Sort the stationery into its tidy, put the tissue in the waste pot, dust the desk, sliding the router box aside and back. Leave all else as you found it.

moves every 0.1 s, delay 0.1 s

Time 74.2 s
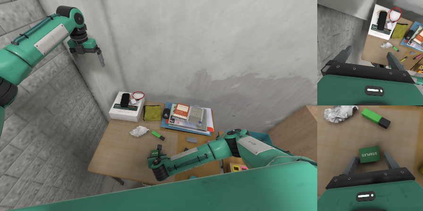C550 R498712323489579561598499518082e587630307 L414599399500600500600500495110e387559311 E492550

hold
hold
hold
hold
R501494499
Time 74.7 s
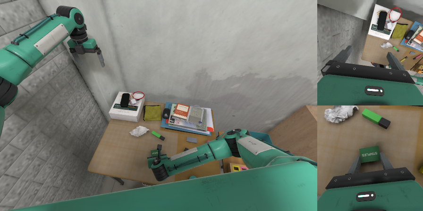C550 R498711323489579561598499518059e587630307 L414599399500600500600500495110e387559311 E492550

R501487499
R501480500e504492507
R501477500e504491509
R501479499e504493507
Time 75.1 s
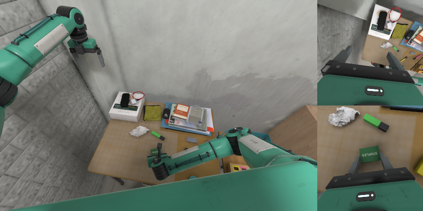C550 R498704323489579560598500518059e588628309 L414599399500600500600500495110e387559311 E492550

R500484499e503495505
R500491499
hold
hold
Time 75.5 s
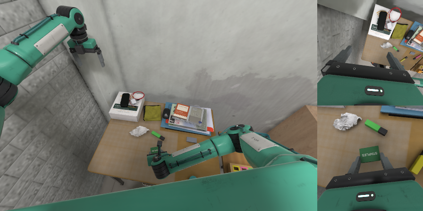C550 R498700323489579561598499518059e589627310 L414599399500600500600500495110e387559311 E492550

hold
R503496497498495500500
R507492494495490499500
R514490492493486498500
R519491489491484498500
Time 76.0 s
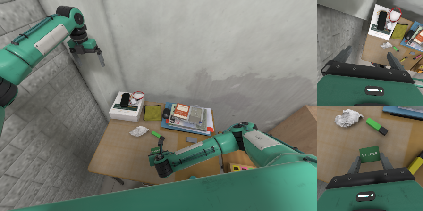C550 R502697321482584552594499533059e595622312 L414599399500600500600500495110e387559311 E492550

R523492487491483497500e528471511
R525493486491483496500e526470511
R527494486492483495500e525470510
R528495486492484495500e524470508
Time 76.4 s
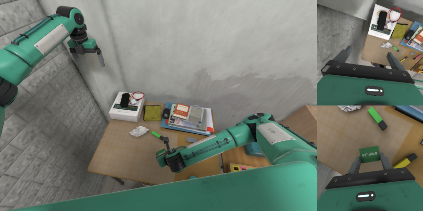C550 R511695316477590538585500552059e606610316 L414599399500600500600500495110e387559311 E492550

R529494486492484495500
R530494485492483494500
R530495485493483493500
R531496486493483493500
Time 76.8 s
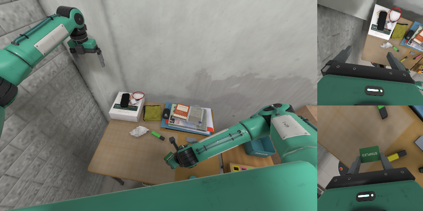C550 R525693309478595520568500574059e615599318 L414599399500600500600500495110e386559311 E492550

R531496486494483493500e512471507
R531496486494483492500e512476503
R531495486495483492500e516485494
R532495487495483491500e520491488
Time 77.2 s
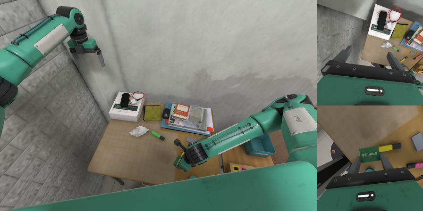C550 R536692304484598509550500587059e622589318 L414599399500600500600500495110e387559311 E492550

R532495487496484491500e517492489
R532495487497483491500e517493488
R532495487497483491500e518496484
R532495486497483491500e516495486
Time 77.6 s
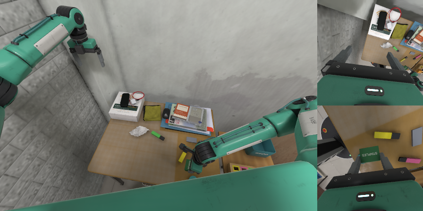C550 R550689299496600501528501596059e630586311 L414599399500600500600500495110e386559311 E492550

R533495487498483490500e513493490
R533495488499483490500e513495488
R533494488500484490500e514497485
R533494488500483490500e516498482
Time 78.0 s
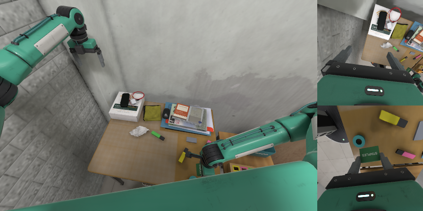C550 R566687294512599499501501600059e636584305 L414599399500600500600500495110e387559311 E492550

R533494488500483490500e515499481
R533494488501484490500e516498480
R534494488502483490500e515496481
R533494489503483491500e515496478
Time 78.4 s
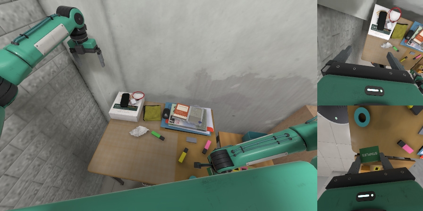C550 R578685290523597504479501598059e643583297 L414599399500600500600500495110e386559312 E492550

R533494490503483491500e515495477
R532495489503484491500e515496475
R532495489504484491500e514495474
R532495489505483491500e515493472
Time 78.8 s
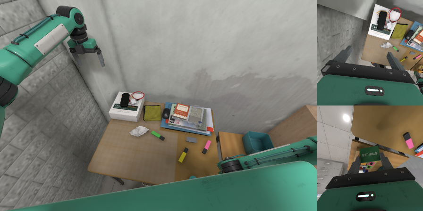C550 R592683286534593515456501590059e650581286 L414599399500600500600500495110e386559312 E492550

R532495490506483492500e514491470
R531496491506483492500
R531497491506483492500e512487474
R530497491506483492500e510487476
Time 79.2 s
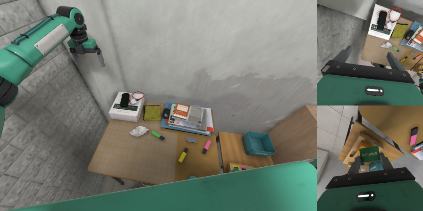C550 R605682282538587531435501576059e656576274 L414599400500600500600500495110e386559312 E492550

R530498491507484493500e509486478
R528499492508484494500e508486480
R528500492508483494500
R527501491508483494500
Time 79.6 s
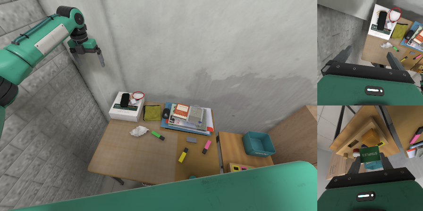C550 R619681279536578551417501556059e659571265 L414599400500600500600500495110e386559312 E492550

R525503492508483495500
R525504492509483496500
R523507493509483496500
R522510494509484496500e500506497
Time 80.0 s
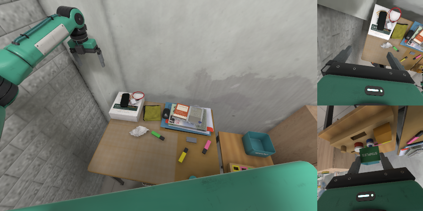C550 R629684276525569568406501534059e660569263 L414599400500600500600500495110e386559312 E492550

R518514495509485497500e499513497
R515517495508486498500
R509518497505490499500
R503516498503495499500
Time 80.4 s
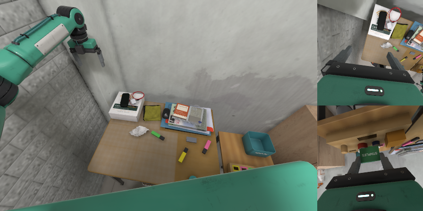C550 R634690275514561578402501518059e659575262 L414598400500600500600500495110e386559312 E492550

R500512499
R499507499
R499503499
R499502499
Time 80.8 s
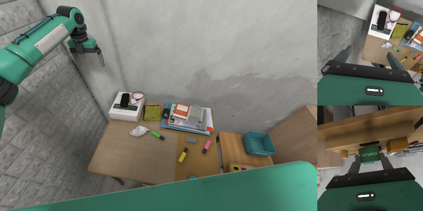C550 R634694275514561578401501516059e658580263 L414598400500600500600500495110e386559312 E492550

hold
hold
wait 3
R499498499
hold
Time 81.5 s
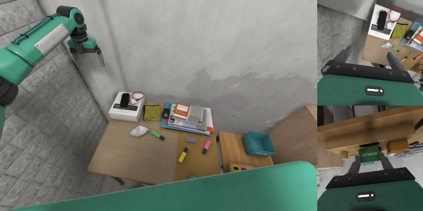C550 R634695275514561578401501517059e657580263 L414598400500600500600500495110e386559312 E492550

hold
hold
R497501496500499500500
R495503494
R496504495
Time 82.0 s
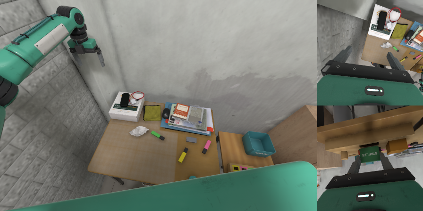C550 R634695274513561578401501516059e657581263 L414598400500600500600500495110e386559312 E492550

R498504498
R499504499
R500504499
R500505499
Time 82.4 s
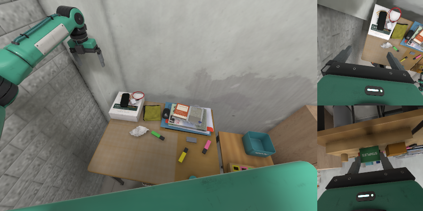C550 R633698274513561578401501516059e656583263 L414598400500600500600500495110e386559312 E492550

R499507499
R499509499
R499509499
R499506499
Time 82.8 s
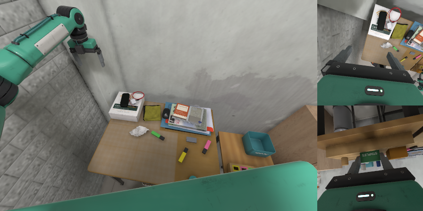C550 R633701274513561578401501516059e655587264 L414598400500600500600500495110e386559312 E492550

hold
hold
R500499499500500501510
R500499499500500501506
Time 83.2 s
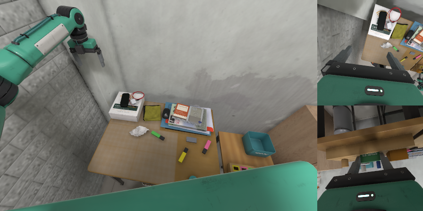C550 R633702274513561579401501516065e655587264 L414598400500600500600500495110e387559312 E492550

hold
hold
R499498498
R498492494
R497485489
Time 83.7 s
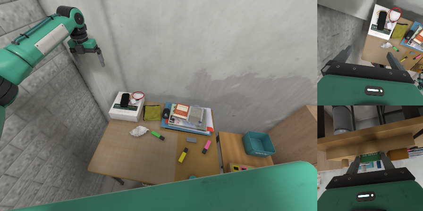C550 R633701273513561578401500516065e655587264 L414598400500600500600500495110e386559312 E492550

R497480485
R497478485499501500500
R495482492495506501500
R492486501490511502500
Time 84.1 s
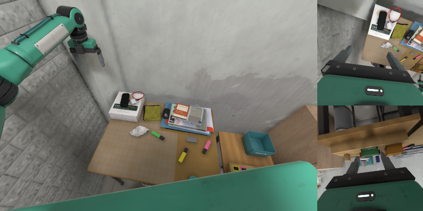C550 R632694268514562577401501517065e658580262 L414598400500600500600500495110e386559312 E492550

R487490510488513503500
R484491515488513503500
R482492517488514504500
R481493518488514505497
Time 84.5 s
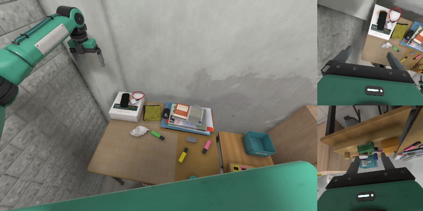C550 R627690273525575562407502536065e660571262 L414598400500600500600500495110e387559312 E492550

R480495520489514506500
R479496522489514507500
R479497523489514507500
R479498523490513507500
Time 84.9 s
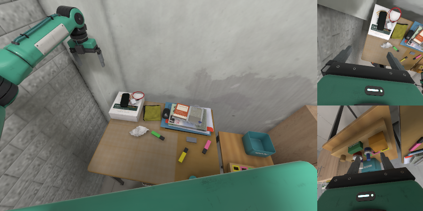C550 R618688283529587540417501556062e660568263 L414598400500600500600500495110e387559312 E492550

R478499523490513508500
R478500523490514509500
R478501525491514509500
R478502525491514509497
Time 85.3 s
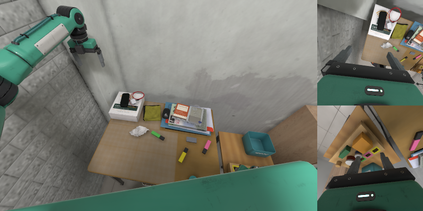C550 R610688292525594524428501570062e659570267 L414598400500600500600500495110e386559312 E492550

R478502525492514510500
R477502526492514510500e493509519
R476502527493514511500
R476501528493514511500
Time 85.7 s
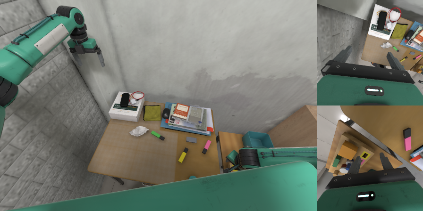C550 R601690303514599509444501583059e656573274 L414598400500600500600500495110e386559312 E492550

R477502526494514511500
R477502527495514512500
R477502528495514512500
R477501529496514512500
